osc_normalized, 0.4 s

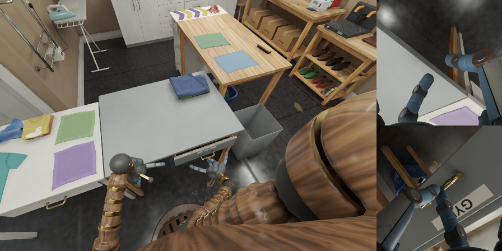R 446 -307 703, 86 1 -50, 50 0 86, 0, tips 0 -12 182, 138 0 164, 2 2 180, -138 0 163. L 438 151 901, 17 0 -98, -98 0 -17, 36, tips 0 28 179, 146 0 158, 0 -28 179, -143 0 160. Base. Head -20 56. Camera 96 -22 1766, 53 -19 -83, -34 -94 0

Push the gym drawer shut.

[0.047, 0.002, 0.000, 0.000, 0.000, 0.000, 1.00, 0.000, 0.000, 0.000, 0.000, 0.000, 0.000, 0.000, 0.000, 0.000, 0.000, 0.000, 0.000, 0.000, 0.000, 0.000, 0.000, 0.000, 0.000, 0.63, 0.000, 0.000, 0.000, 0.000, 0.000, 0.000, 0.000, 0.000, 0.000, 0.000, 0.000, 0.000, 0.000, 0.000, 0.000, 0.000, 0.000]
